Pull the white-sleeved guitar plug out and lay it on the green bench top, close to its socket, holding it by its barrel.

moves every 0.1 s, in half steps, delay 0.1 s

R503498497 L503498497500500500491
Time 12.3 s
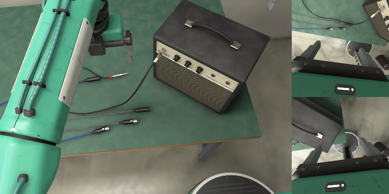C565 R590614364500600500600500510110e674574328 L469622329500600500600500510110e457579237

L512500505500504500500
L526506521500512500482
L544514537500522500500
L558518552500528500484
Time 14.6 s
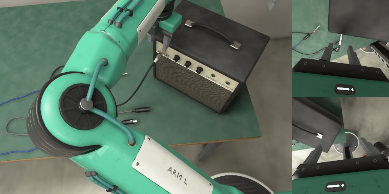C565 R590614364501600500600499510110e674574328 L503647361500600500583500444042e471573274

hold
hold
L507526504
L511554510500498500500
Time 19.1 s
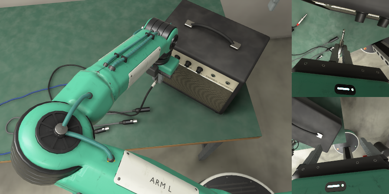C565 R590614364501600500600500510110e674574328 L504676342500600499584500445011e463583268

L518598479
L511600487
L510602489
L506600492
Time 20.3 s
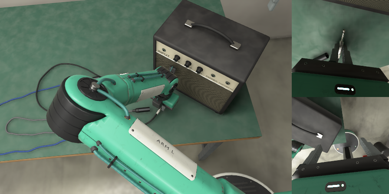C565 R590614364501600500600499510110e674574328 L507720338500600499584500445011e466598287

hold
hold
L504498499500500500535
hold
hold
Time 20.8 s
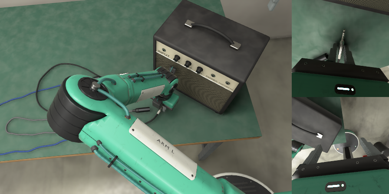C565 R590614364501600500600499510110e674574328 L507721338500600499584500445041e466598287

hold
L500486498
L500466498
L496442499502500500531
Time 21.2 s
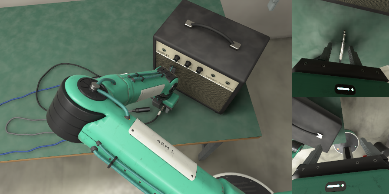C565 R590614364501600500600499510110e674574328 L507716338500600499584499445046e466597286

L487418499
L475408500500500500540
L464406503499500502524
L450412504499500502518
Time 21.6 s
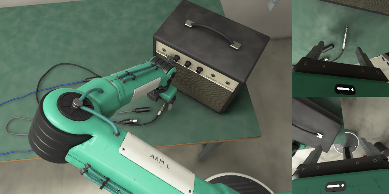C565 R590614364501600500600499510110e674574328 L500698339500600500584500445108e462591274

L439422504500500500500
L439434504
L451454504
L468472504
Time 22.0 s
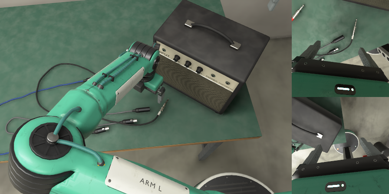C565 R589614364501600500600499510110e674574328 L490687340501600500584500445110e457590263

L486488501
hold
hold
hold
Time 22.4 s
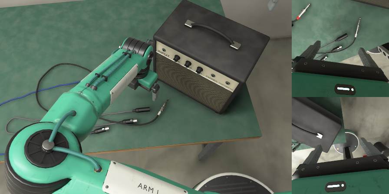C565 R590614364501600500600500510110e674574328 L487686341500600500584500445110e457590262

hold
hold
hold
hold
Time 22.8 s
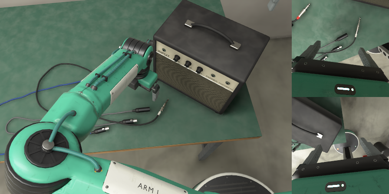C565 R590614364501600500600499510110e674574328 L487686341500600500584500445110e457590262

hold
hold
hold
hold
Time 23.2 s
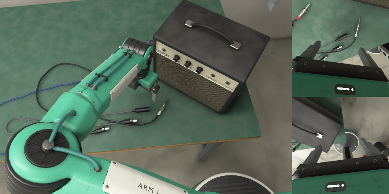C565 R590614364501600500600499510110e674574328 L487686341500600500584500445110e457590262

done
